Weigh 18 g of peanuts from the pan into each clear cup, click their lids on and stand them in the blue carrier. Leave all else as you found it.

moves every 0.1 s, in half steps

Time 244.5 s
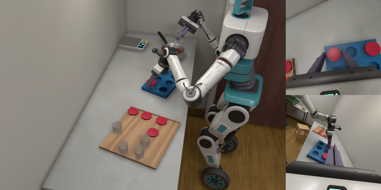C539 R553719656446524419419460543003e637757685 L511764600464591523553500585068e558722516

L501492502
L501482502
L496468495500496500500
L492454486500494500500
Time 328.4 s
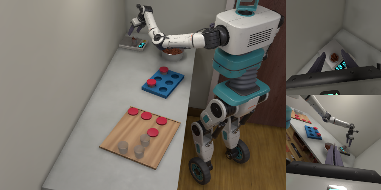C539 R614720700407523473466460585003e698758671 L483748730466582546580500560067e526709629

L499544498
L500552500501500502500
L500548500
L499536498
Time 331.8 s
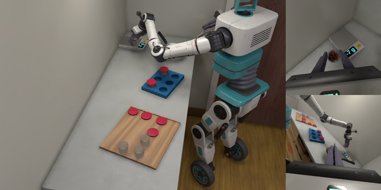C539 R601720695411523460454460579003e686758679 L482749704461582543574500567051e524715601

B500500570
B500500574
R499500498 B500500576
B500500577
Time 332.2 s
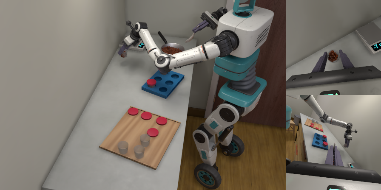C539 R583720683422523442438460567003e670758686 L465749666453582533558500582051e528715574

B500500575
B500500572
L502500499498500501500 B500500567
B500500561
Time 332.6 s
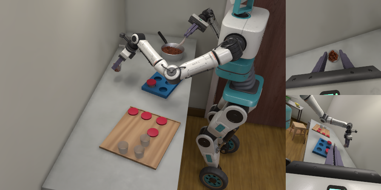C539 R566720664439523424423460550003e652758689 L457749618446582520536500593051e539715549

B500500553
R501500502 B500500544
L499500502 B500500534
B500500523
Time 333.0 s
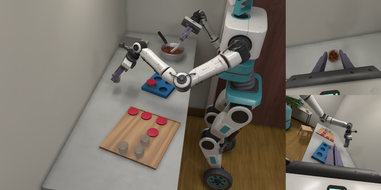C539 R560720654449523417417460539003e641758689 L457749594444582513523500597051e548715534

R501500502 B500500512
L501498504
R501500502
L501500502
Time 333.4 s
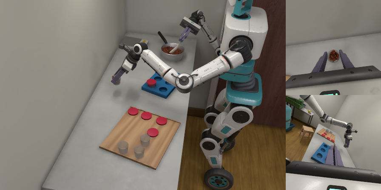C539 R559720651452523415416460537003e639758689 L458749588444582511520500598051e550715533

hold
hold
hold
L504500499500504500500
L512502497500510500500
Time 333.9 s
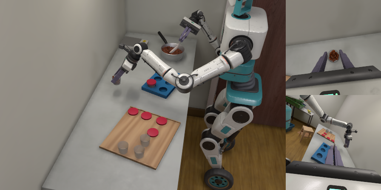C539 R559720651452523415416460537003e639758689 L458749588444582512521500598051e550715532

L521504492500518500500
L530504487500526500500
L541506484500536500500
L553508480502546499500
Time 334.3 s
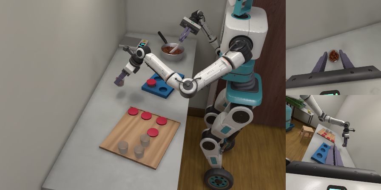C539 R559720651452523415416460537003e639758689 L464750586447582522540501592051e554716523

L564512477502556499500
L573514472500564500500
L579514471499568498500
L582514468499570498500
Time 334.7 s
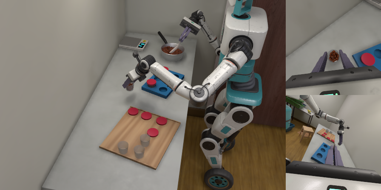C539 R559720651452523415416460537003e639758689 L480753580463582544576501564051e564715507

L582514468499570498500
L584514465501568498500
L581514464501566498500
L575514465500562500500
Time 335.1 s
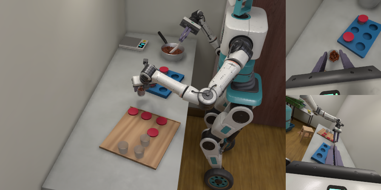C539 R559720651452523415416460537003e639758689 L498756573489582557598500518051e571712499

L562516471500552500500
L550520477499542498500
L530534487499524498500
L512548497499510498500
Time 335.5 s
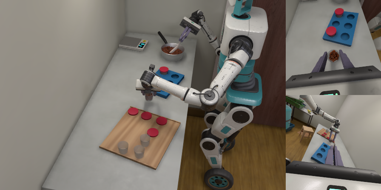C539 R559720651452523415416460537003e639758689 L509761568507582557599500488051e572712497

L504544499
L500530500
L499514498
L499504498
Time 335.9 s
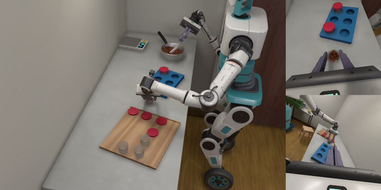C539 R559720651452523415416460537003e639758689 L509768568508582557599500486051e572714498

hold
L500500500
hold
hold
L500500500500500500516
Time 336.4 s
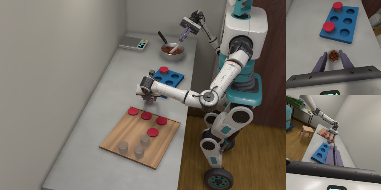C539 R559720651452523415416460537003e639758689 L509768568508582557599500487051e573714498

hold
hold
hold
hold
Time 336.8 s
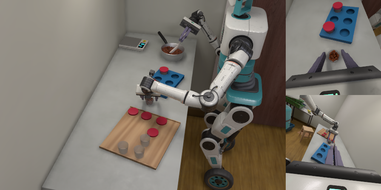C539 R559720651452523415416460537003e639758689 L509768568508582557599500487067e573714498

hold
L500496500
L500486500
L500472500
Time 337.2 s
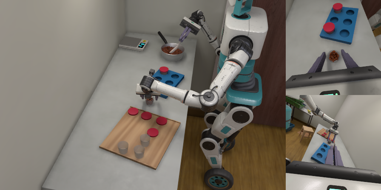C539 R559720651452523415416460537003e639758689 L509766568508582557599500487067e572714498

L499450498
L500436485498500501500
L501440460496502501500
L504456434494506502503
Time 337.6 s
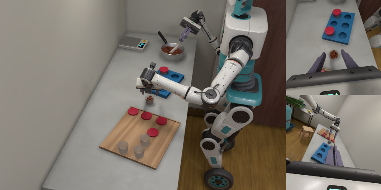C539 R559720651452523415416460537003e639758689 L509755563508583556599500486067e572709496

L504478413494508502500
L505494403492508500500
L506502398492508500500
L505502396492508502500
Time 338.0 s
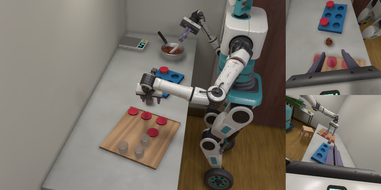C539 R559720651452523415416460537003e639758689 L510752543510586551598500480070e576703491

L505502396490506503500
L503502397490506503500
L504502399490508501500
L503502403492508500503
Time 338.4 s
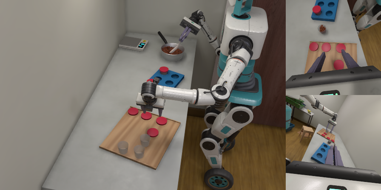C539 R559720651452523415416460537003e639758689 L511752520511589545597501475070e579699488

L504508415492506500500
L504514436492504502500
L501520466
L500520487
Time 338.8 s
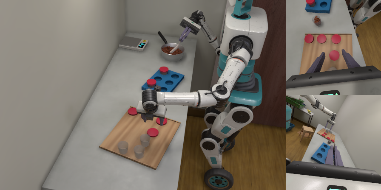C539 R559720651452523415416460537003e639758689 L512756506511591541596501472073e579698488

hold
hold
hold
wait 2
L498508501
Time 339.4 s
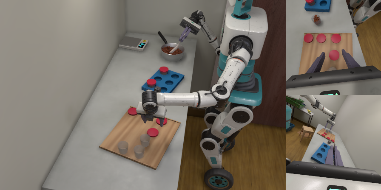C539 R559720651452523415416460537003e639758689 L512756506511591540596501472073e579698488

L498518501
L500534500499502498500
L500544500
L499550502
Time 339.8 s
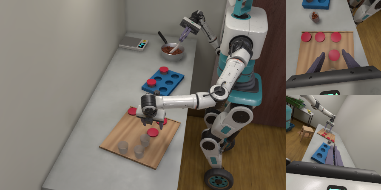C539 R559720651452523415416460537003e639758689 L512763506512591540596500471073e578701489

L500548500
L500536500500500500500
L500522500
L498510501500500500500
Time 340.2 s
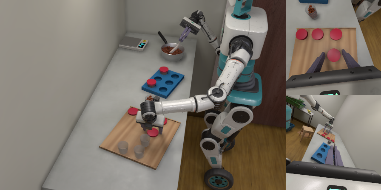C539 R559720651452523415416460537003e639758689 L512771506512591540596500471073e578703490

hold
L500500500
L500500500500500500483
hold
hold
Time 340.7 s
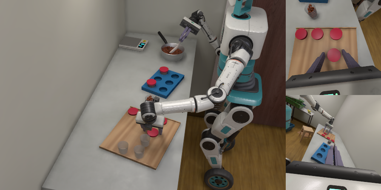C539 R559720651452523415416460537003e639758689 L512771506513591540596500471073e577704491

hold
hold
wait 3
L500486500
L500470500
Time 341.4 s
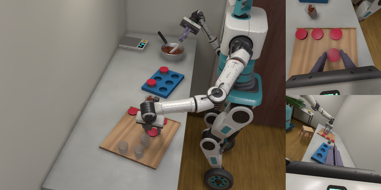C539 R559720651452523415416460537003e639758689 L512770506513591540596500471058e577703490

L496446501
L492428507500498500500
L467432524500490500500
L443450546500484500500
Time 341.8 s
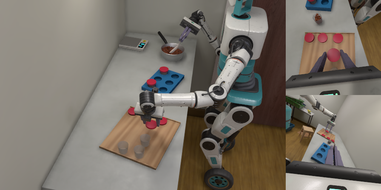C539 R559719651452523415416460537003e639758689 L508757508511591541597500474058e575700491

L427476565502478499500
L431494577500474500500
L463500588500474500500
L503500595500474500500
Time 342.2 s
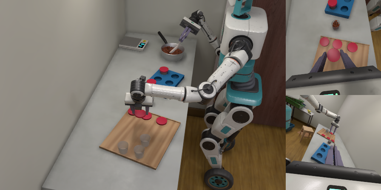C539 R558720651452523415416460537003e639758689 L495754525504591542600499492058e567703498

L538500593501476502500
L557500589501480502500
L563500581502484499500
L558502571504486499500
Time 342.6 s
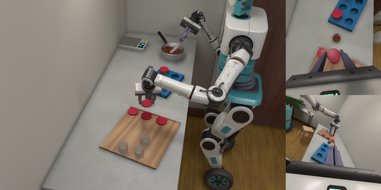C539 R559720651452523415416460537003e639758689 L504754542497591541600500507058e577702490

L538508545502490499500
L519514522
L506512507
hold
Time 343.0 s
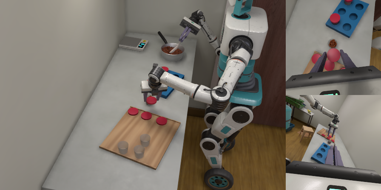C539 R559720651452523415416460537003e639758689 L511756551495591542599500513058e580701488

hold
L500500500502500499500
hold
hold
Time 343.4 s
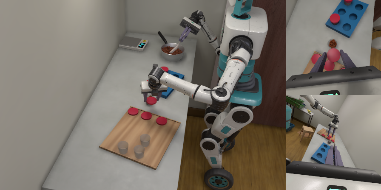C539 R559720651452523415416460537003e639758689 L511756551495590542599500513058e581701488

L500500508
L499502517
L496504535e484526517
L493506548
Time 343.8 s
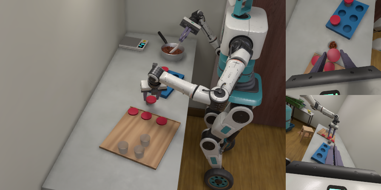C539 R559720651452523415416460537003e639758689 L510756553495590542599500513058e579704490

L493510556
L493514556
L496522537
L498528515
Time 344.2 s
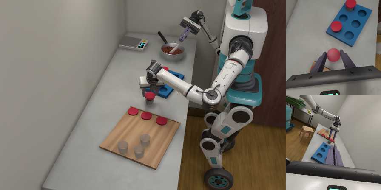C539 R559720651452523415416460537003e639758689 L509760566495590542599499513058e574710495

L501524502
L500516500
L499508498
hold
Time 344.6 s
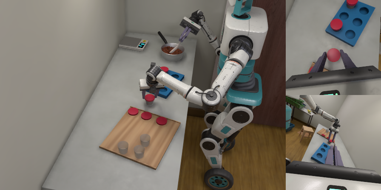C539 R559720651452523415416460537003e639758689 L509763566495590543599500513058e574711496

hold
L500502500498500501508
hold
L500502500500500500500
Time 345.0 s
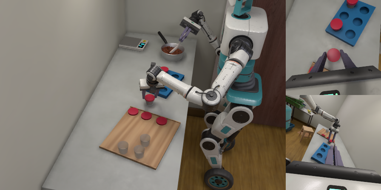C539 R559720651452523415416460537003e639758689 L509763566495591542599500513058e574711496

hold
hold
hold
L501496502
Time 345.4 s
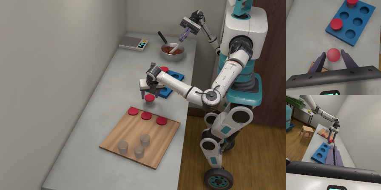C539 R559720651452523415416460537003e639758689 L509764566495591542599500513066e574711496

L499490502
L497484503
L499484504
L501488504498500501500
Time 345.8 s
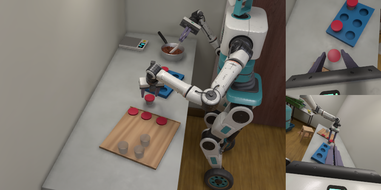C539 R559720651452523415416460537003e639758689 L508761566495591542599500513066e573711496

L499492502
hold
hold
L502502499500500500467
